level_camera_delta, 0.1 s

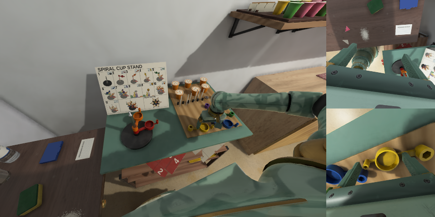R 257 544 346, 0 100 0, -100 -1 -8, 99. L -472 230 72, 0 100 0, 11 0 99, 110. Base. Camera 577, 0 75 67, 100 0 0

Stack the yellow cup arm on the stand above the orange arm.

R500500500500500500480 L500500500500500500500 B500500500
